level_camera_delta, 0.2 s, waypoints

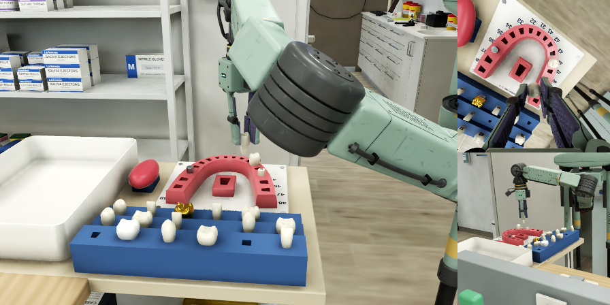R 26 281 775, 0 100 0, 89 0 46, 22. Base. Camera 402, -1 38 92, 100 1 0

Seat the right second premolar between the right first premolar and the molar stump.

R524520524500516500494 B500500500
